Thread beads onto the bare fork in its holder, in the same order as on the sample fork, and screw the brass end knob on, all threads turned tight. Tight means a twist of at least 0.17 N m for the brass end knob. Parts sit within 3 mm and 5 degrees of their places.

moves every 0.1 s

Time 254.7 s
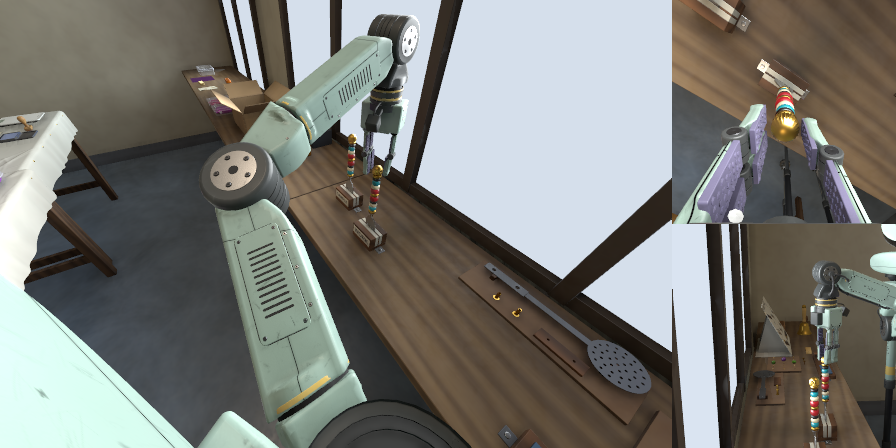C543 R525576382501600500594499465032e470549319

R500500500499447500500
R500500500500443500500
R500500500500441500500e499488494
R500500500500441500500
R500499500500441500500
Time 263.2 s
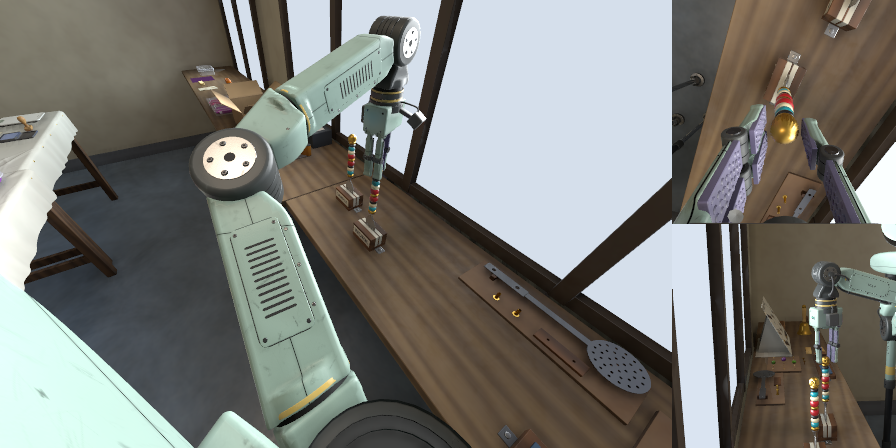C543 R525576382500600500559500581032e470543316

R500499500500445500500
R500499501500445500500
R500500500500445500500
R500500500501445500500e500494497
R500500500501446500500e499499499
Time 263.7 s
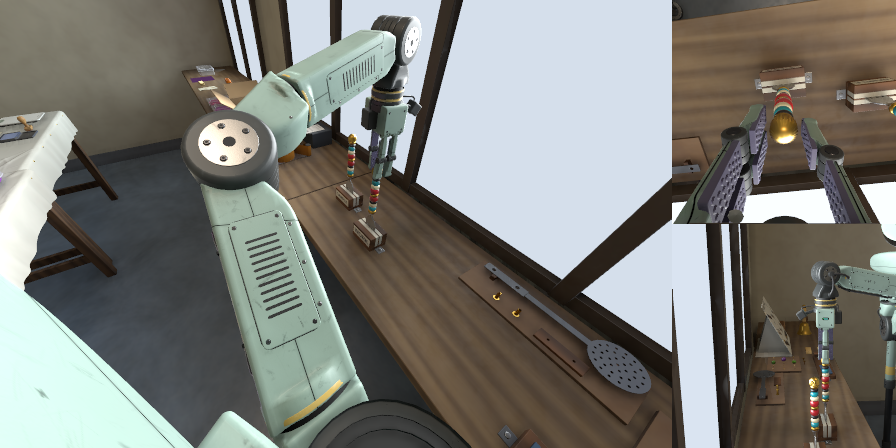C543 R525576382500600501451499587032e471538314

R500500500500446500500
R500500500500446500500e500502501
R500499500500445500500
R500501500500445500500e500501500
R500500500500446500500e500502501
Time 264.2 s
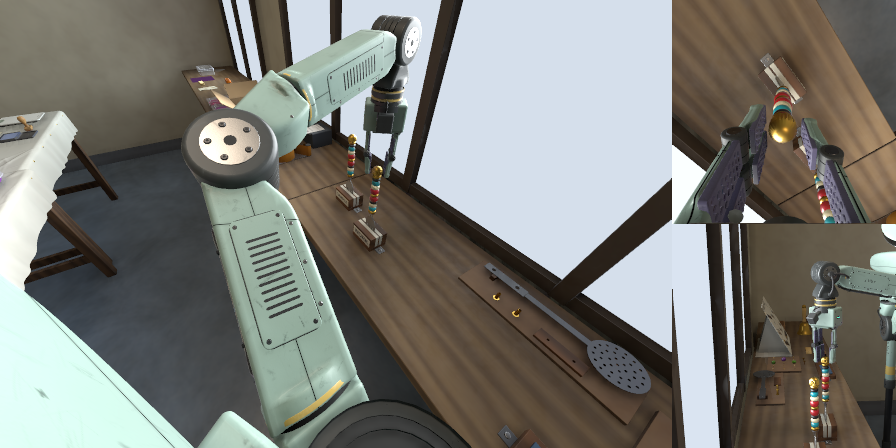C543 R525576382499600500400499502032e471537314

R500500500500446500500
R500500500500446500500e500501500
R500500499500446500500
R500500500500446500500e500498498
R500499500500446500500e500502501
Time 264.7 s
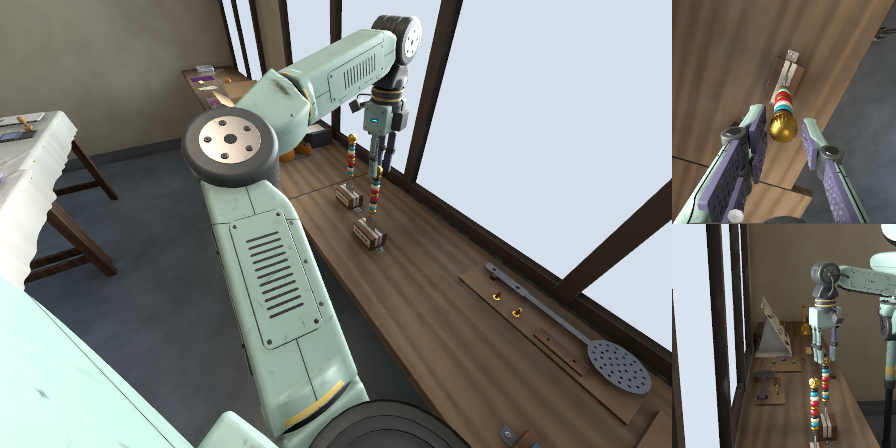C543 R525576382500600500447500415032e472537313

R500500500500446500500
R500501500500446500500
R500500500500445500500
R500500500500450500480
R500500500500468500500
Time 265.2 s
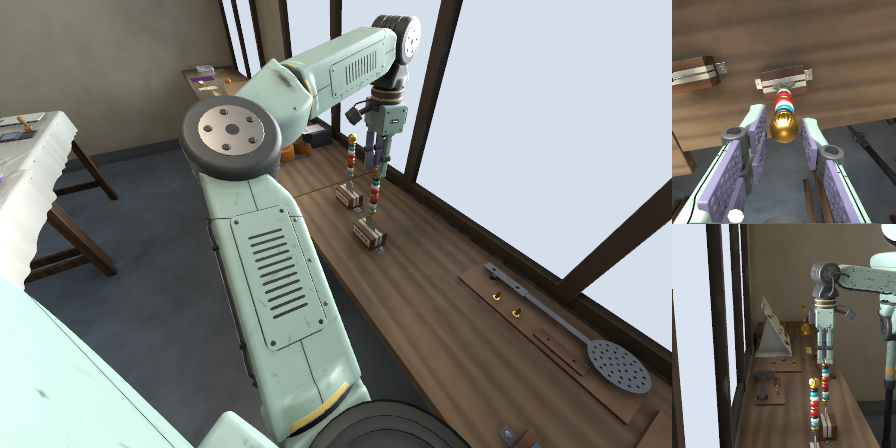C543 R525576382500600499543500410031e473533311

R500500500500488500500
hold
hold
hold
hold
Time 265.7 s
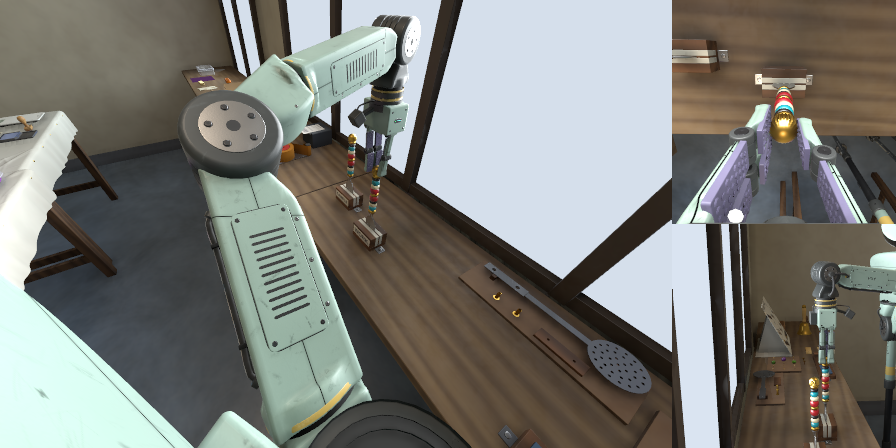C543 R525576382500600499552500415023e473532311

hold
R500500500500521500500
R500500500500543500500e496512506
R500500500500550500500
R500500500500551500500
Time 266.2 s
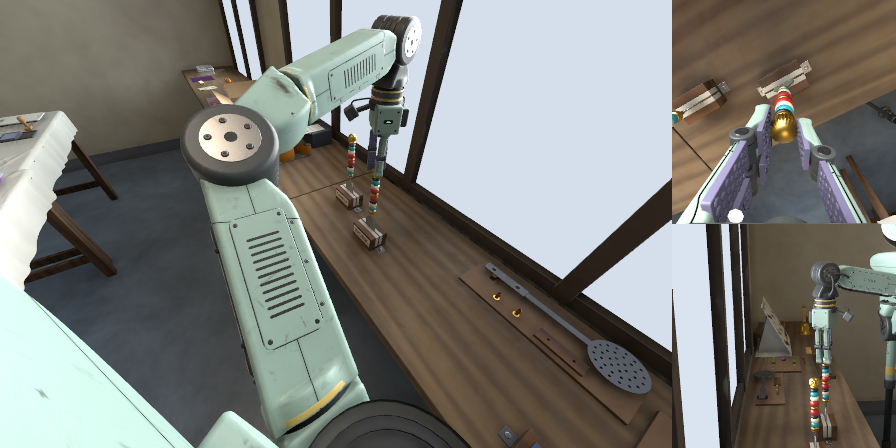C543 R525576382499600500495500400023e472536313

R500500500500550500500
R500499500499550500500
R500499500499552500500
R500499499500552500500
R500500499500550500500
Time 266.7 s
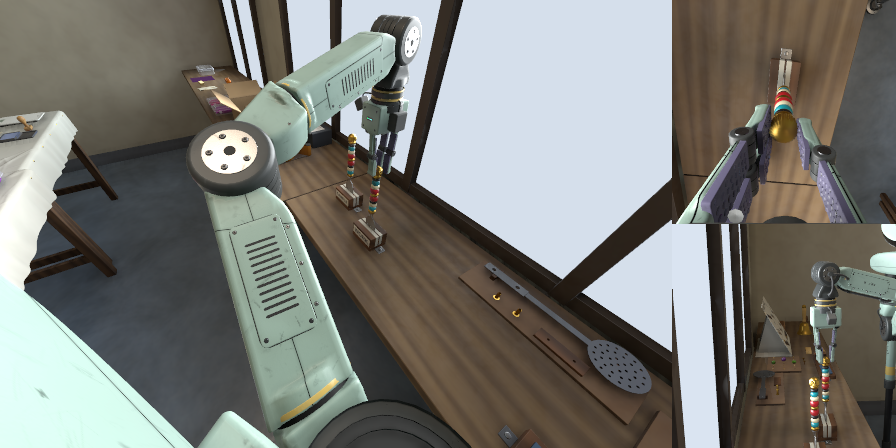C543 R525576382499600500415500447023e471541315

R500499500500550500500
R500499500499552500500
R500499500499551500500
R500499500500550500500
R500499500500551500500
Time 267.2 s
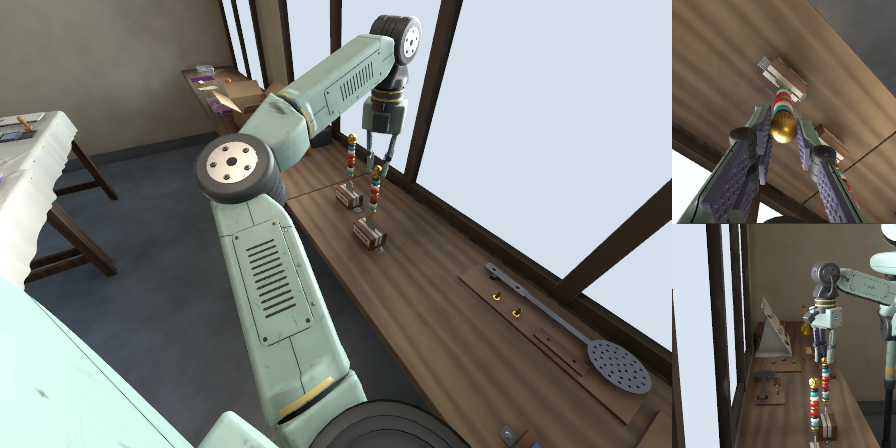C543 R525576382500600500408500539023e470546317

R500500500500550500500
R500499500500551500500
R500499499500551500500e499498499
R500499499500552500500
R500499500500551500500
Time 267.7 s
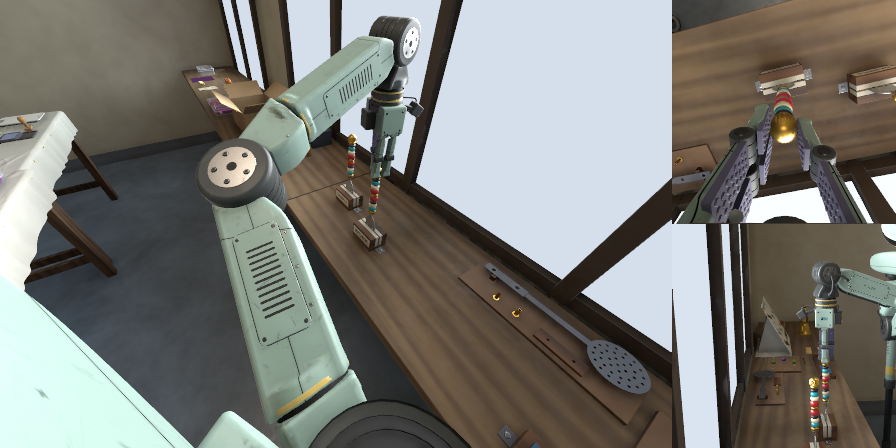C543 R525576382500600501480499598023e470548318

R500500500500551500500e501502501
R500499500500550500500e500494497
R500499500500550500500
R500499500500551500500
R500500500500551500500e500503501
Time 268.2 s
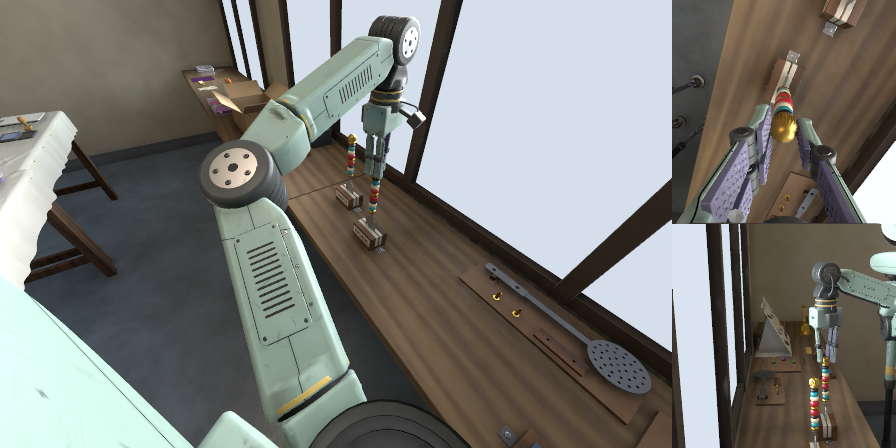C543 R525576382501600500569500573023e470548318

R500499500500551500500e500495498
R500499500500551500500
R500499500500551500500
R500500500500550500500
R500499499500551500500
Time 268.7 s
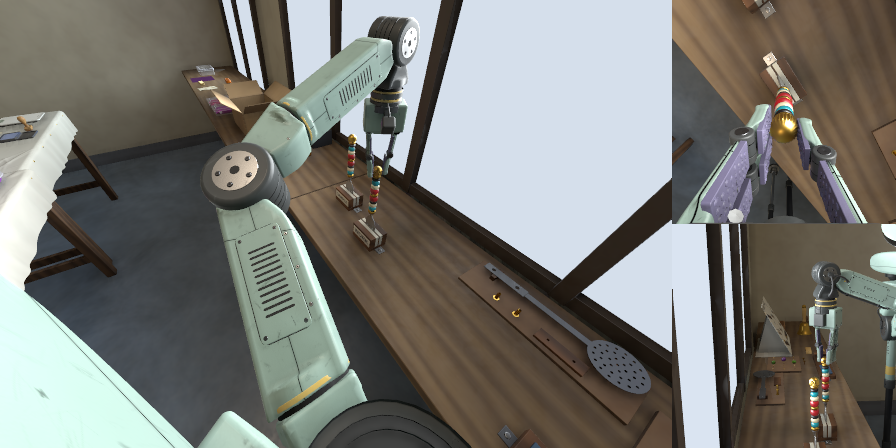C543 R525577382501600499599499486023e471549319

R500499499500548500500
R500499500500530500500
R500499500500510500500
hold
hold
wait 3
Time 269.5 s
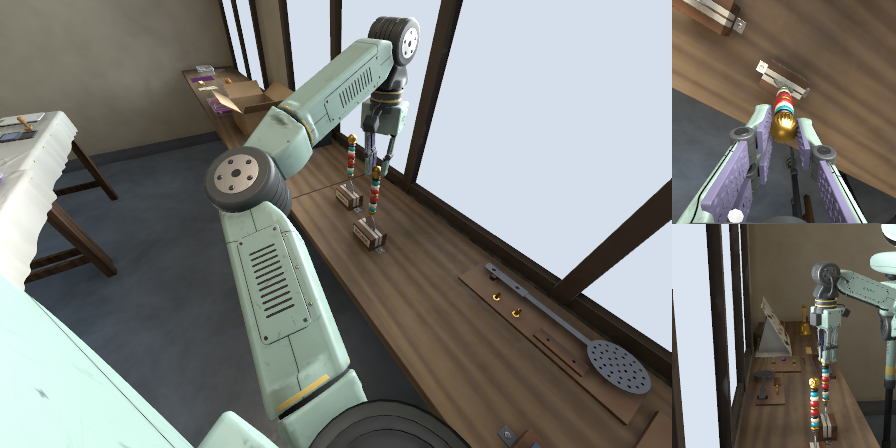C543 R525577382500600499588499452023e471551320

R500498500
hold
hold
hold
R500499500500500500510
R500499500500500500509
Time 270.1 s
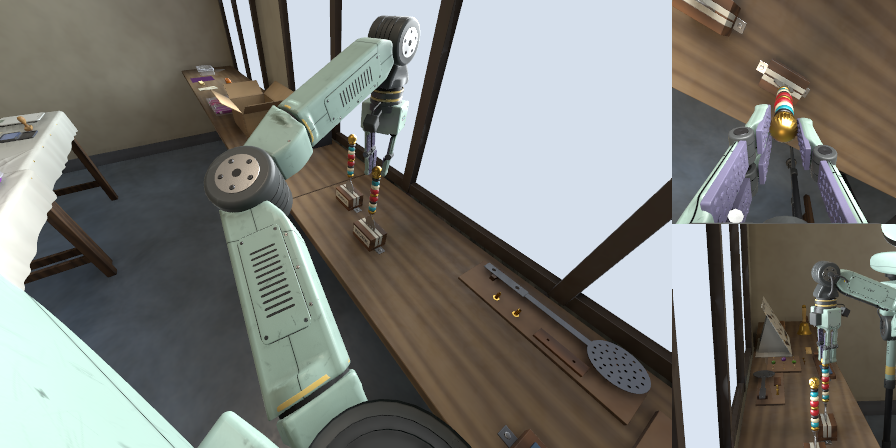C543 R525576382500600499588499452026e471551320

hold
hold
R500500500500487500500
R500500500500465500500
R500500500500449500500
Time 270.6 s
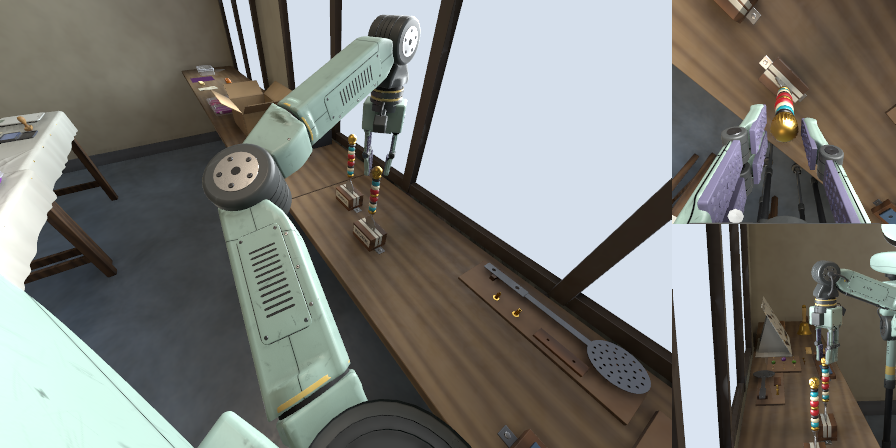C543 R525576382500600500599500484032e471550320

R500500499500444500500
R500500499500443500500
R500500500500444500500
R500500500500444500500e499490494
R499500500500443500500
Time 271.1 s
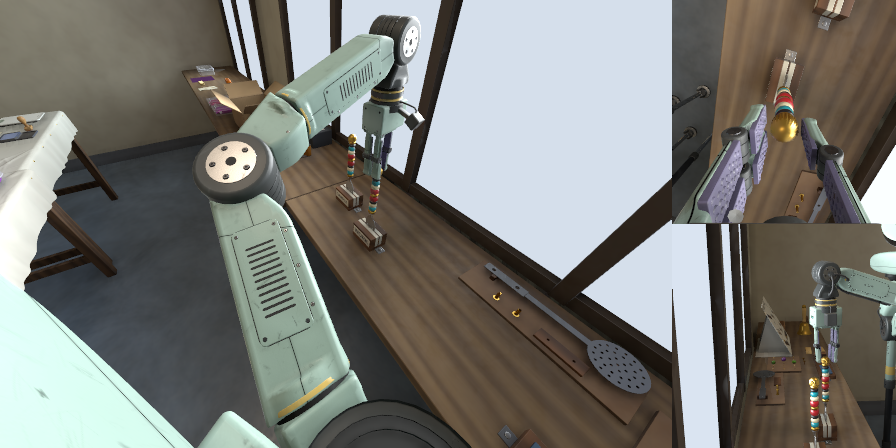C543 R525576382500600500570500572032e470545317

R500499500500443500500
R500500500500444500500
R500500501500444500500
R500500500500445500500
R500500500501443500500
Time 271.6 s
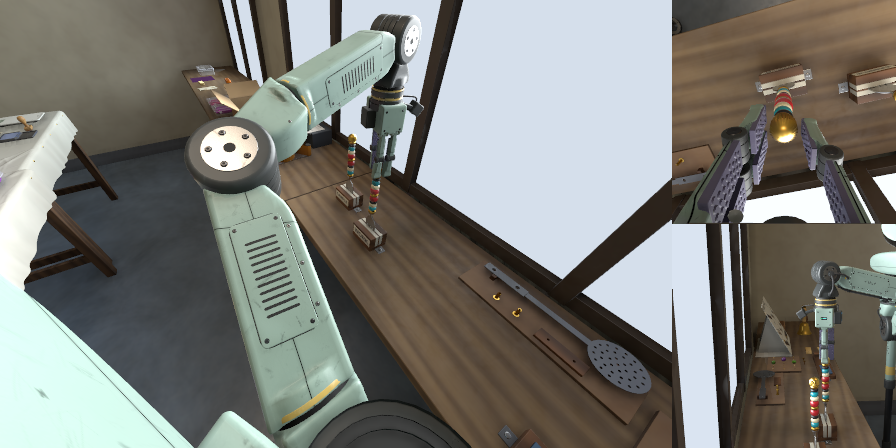C543 R525576382500600500460500592032e471540315

R500500500500444500500
R500499500500445500500e501497499
R500500500500443500500
R500500500500445500500e500501500
R500500500500444500500e500501500
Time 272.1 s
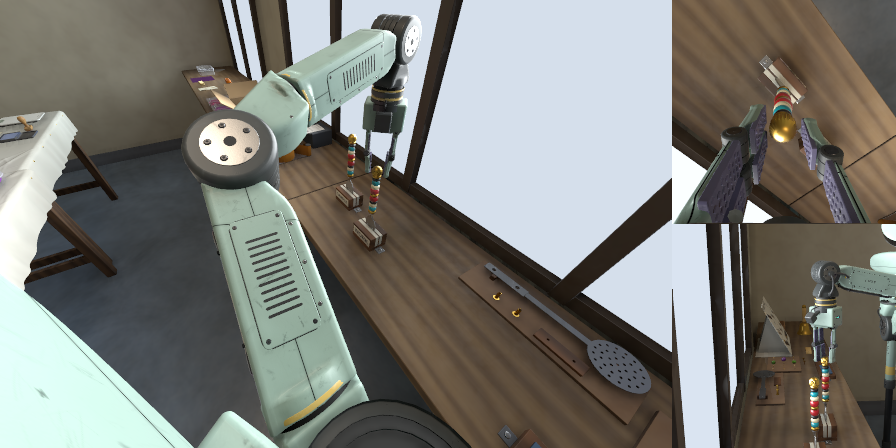C543 R525576382500600500401500510032e471537314

R500500500500444500500e500498499
R500500500500445500500e500501501
R500500500500457500480
R500500500500479500500
hold
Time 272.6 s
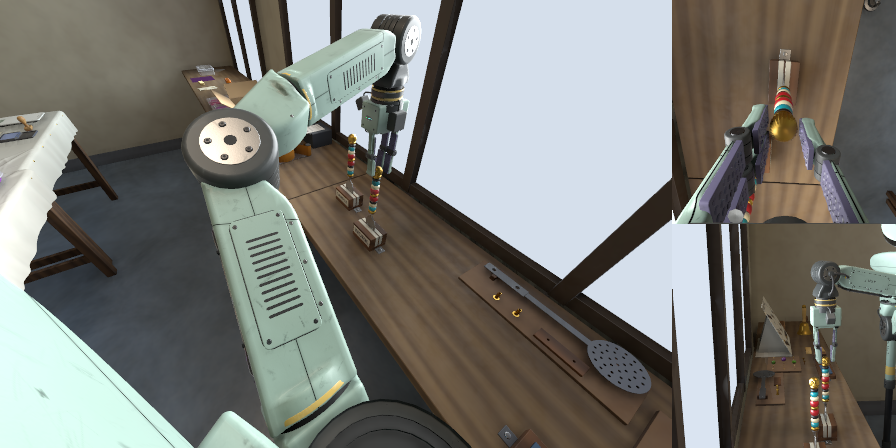C543 R525576382500600500418500442025e472537313

hold
R500500500500500500500
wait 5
R500501500
hold
hold
R500501500500520500500
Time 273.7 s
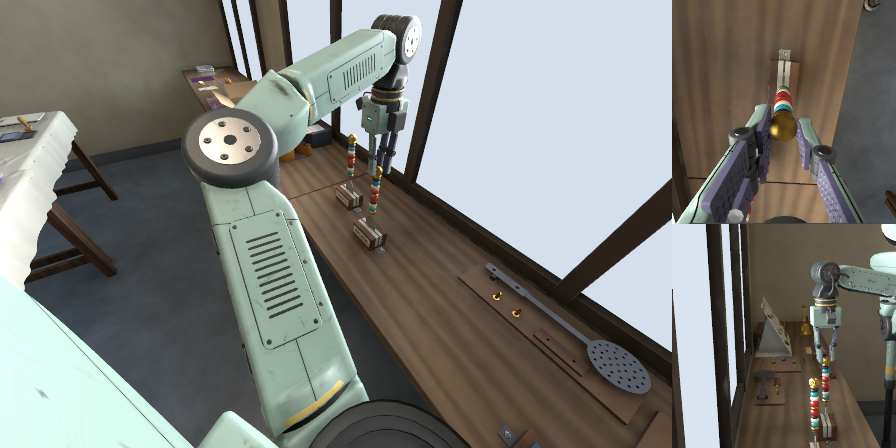C543 R525576382500600500418500442023e472537313

R500501500500541500500
R501501500500548500500
R501501500500548500500
R500501500500548500500
R500501500500548500500
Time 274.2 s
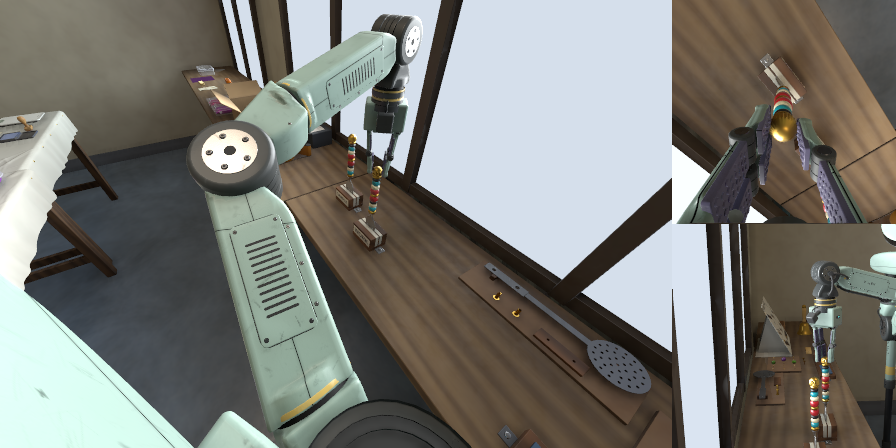C543 R525576382499600501403499523023e471542316

R500501500500548500500
R500501500500548500500
R500501500499549500500
R500501500499548500500
R500501500499548500500
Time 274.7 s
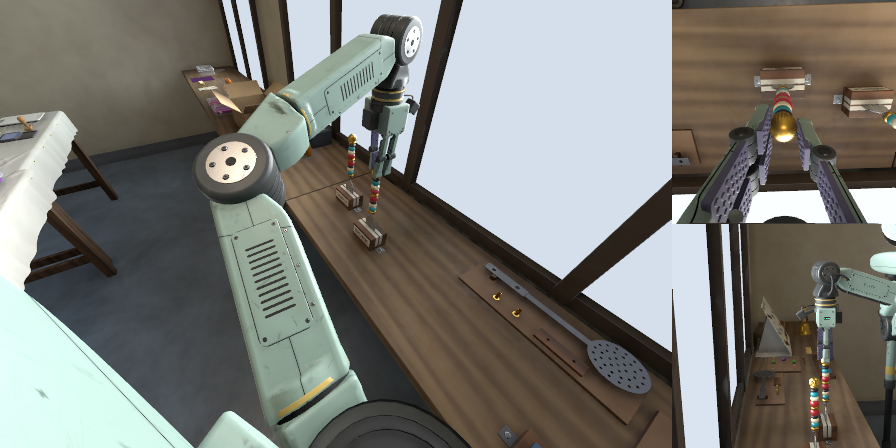C543 R525576382500600501459499591023e470546317

R500501500499547500500
R500501500499542500500
R500501500499537500500e500498499
R500501500499534500500
R500501500500530500500
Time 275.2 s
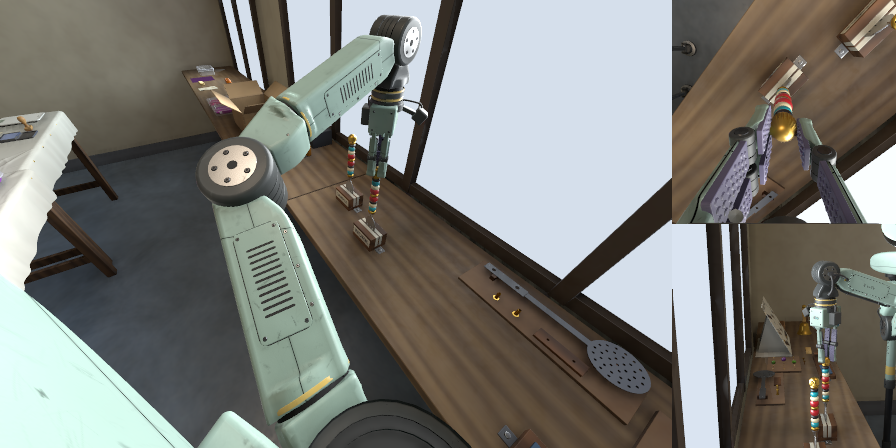C543 R525576383500600501534499594023e470547318

R500501500500528500500
R499500500499526500500
R500500500499524500500
R500500500500520500500
R500500500501512500500
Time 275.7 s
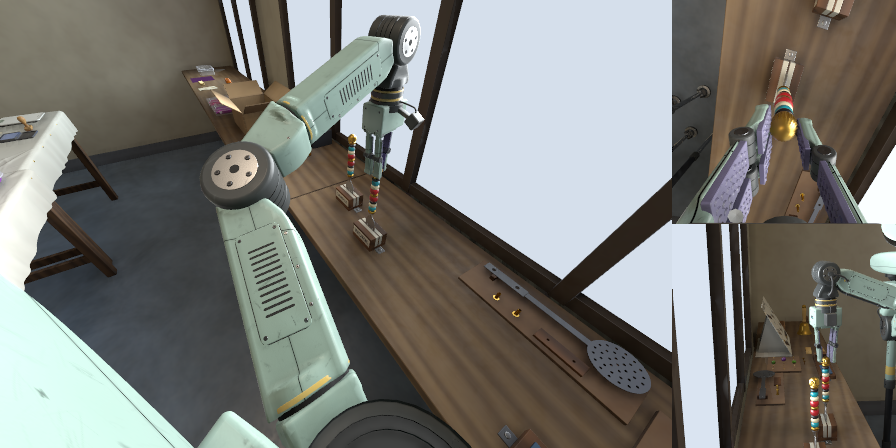C543 R525576382500600500572500569023e471549319

R500500500501505500500
hold
hold
R500500500500511500500e500496498
R500500500500519500500e499491495
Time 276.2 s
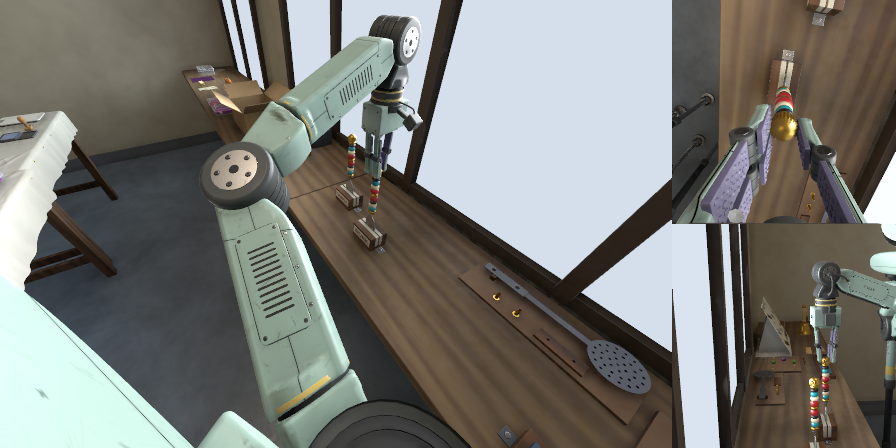C543 R525576382500600500579500561023e471548319

R500500500500514500500
R499500500500505500500
hold
hold
R500500500500501500513
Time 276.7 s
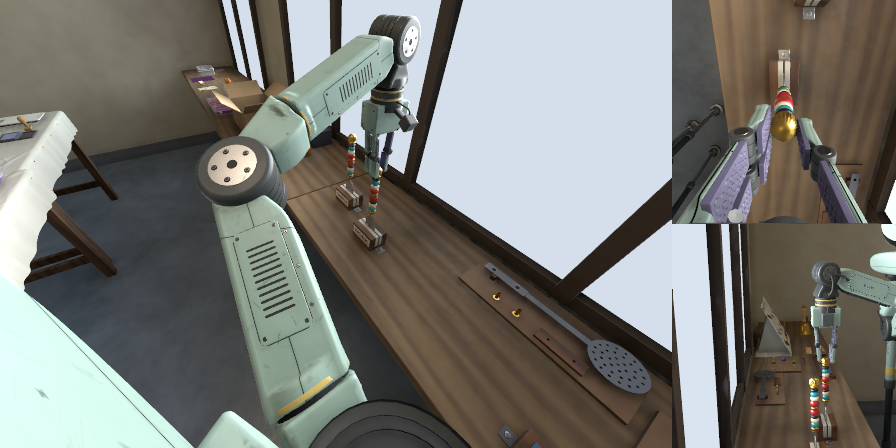C543 R525576382500600500586500551023e470547318

hold
hold
hold
hold
hold
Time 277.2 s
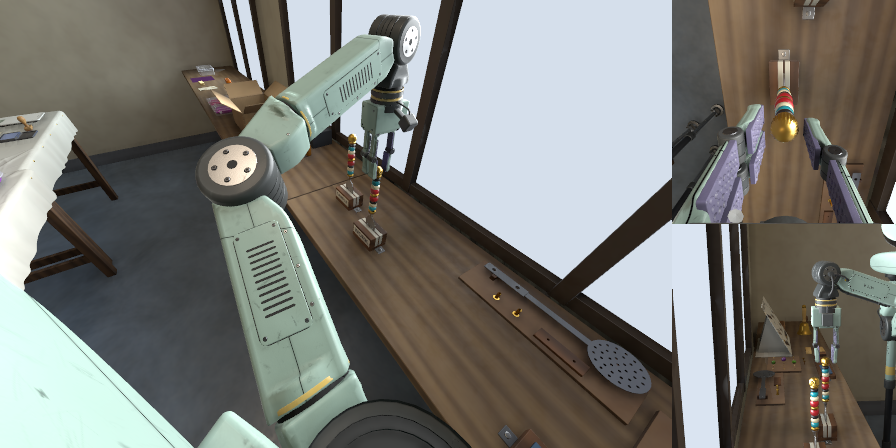C543 R525576382500600500586500551036e470547318

R500495500500500500540
R500487500500500500540
R500478500500500500540
R500471500500500500537
R501469500
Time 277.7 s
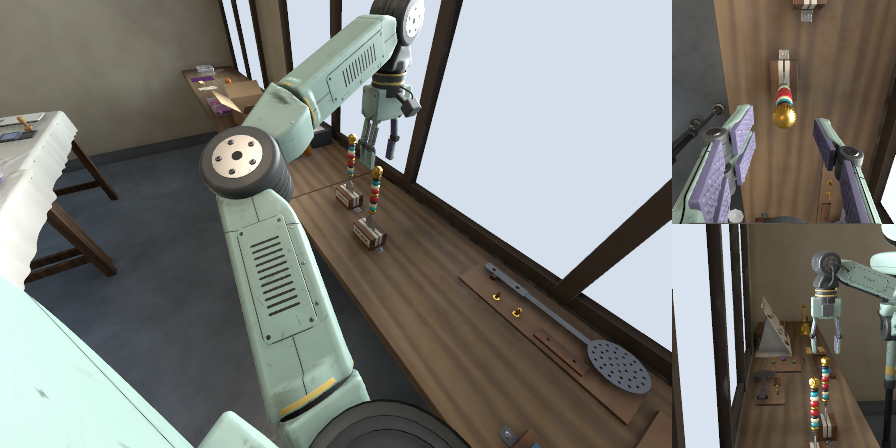C543 R525567382500600500586500551059e474543318

R501471500
R500479500
R499485500e507489497
R500491500e504492497
hold
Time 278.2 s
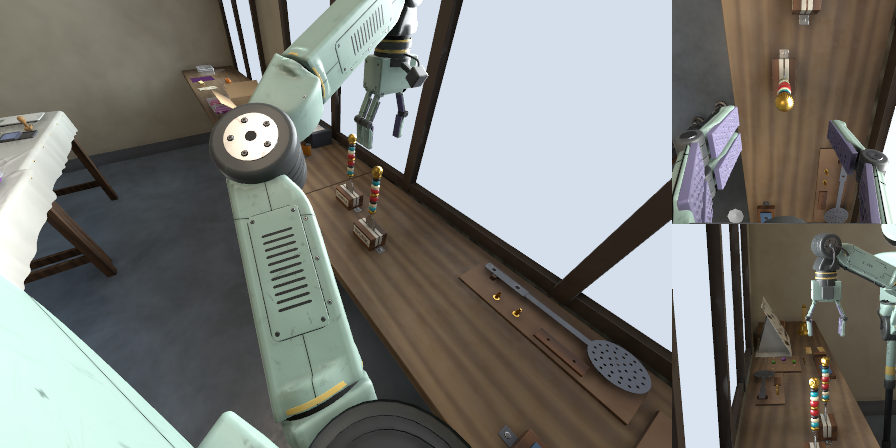C543 R525556382500600500586500551080e479536317

hold
hold
hold
hold
hold
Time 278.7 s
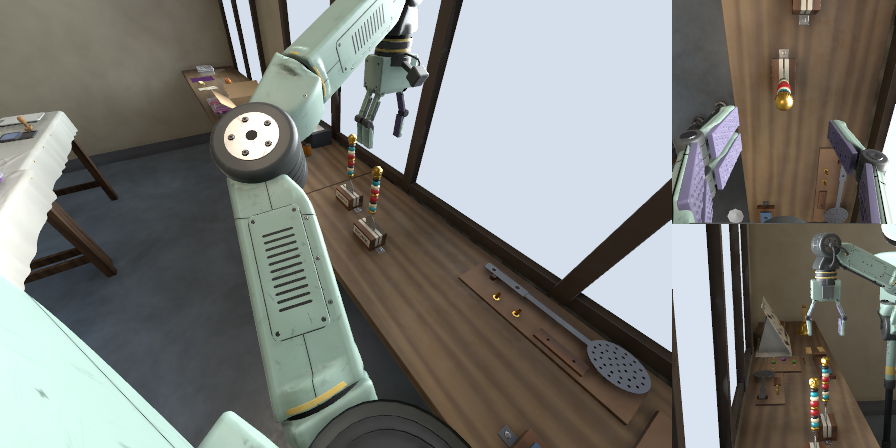C543 R525557382500600500586500551080e479536317

hold
hold
hold
hold
hold
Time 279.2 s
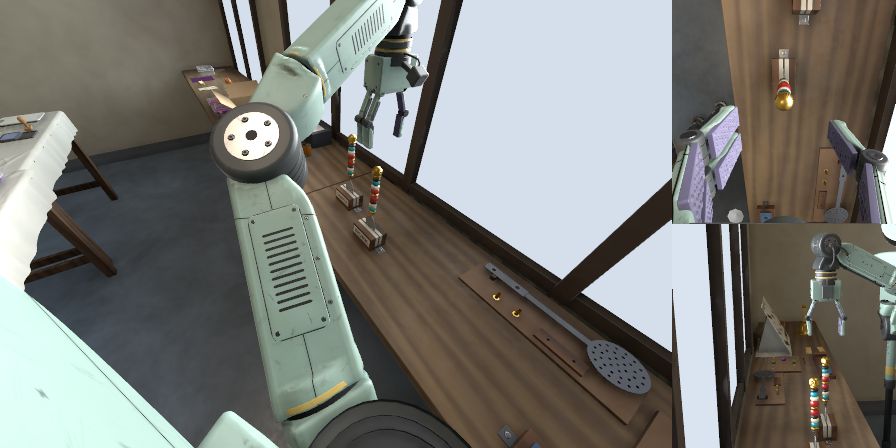C543 R525557382500600500586500551080e479537317

done
